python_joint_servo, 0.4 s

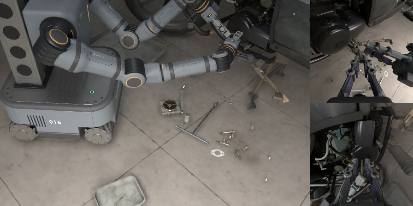R joints 53 -12 47 66 -60 -158, 735 102 391, 41 90 -15, -13 -10 -99, 20. L joints 41 -14 96 -9 -91 10, 687 131 399, 71 -7 -70, 9 -98 19, 11. Torso joints 22. Camera 441 -1080 1190, -3 70 -72, 100 5 1
right.servo_j([0.932, -0.211, 0.820, 1.156, -1.044, -2.753])
right.gripper.move(0.020)
left.servo_j([0.710, -0.240, 1.683, -0.165, -1.593, 0.175])
left.gripper.move(0.011)
torso.move(0.022)

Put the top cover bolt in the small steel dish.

right.servo_j([0.933, -0.218, 0.816, 1.151, -1.038, -2.754])
left.servo_j([0.711, -0.242, 1.680, -0.167, -1.591, 0.175])
left.gripper.move(0.008)
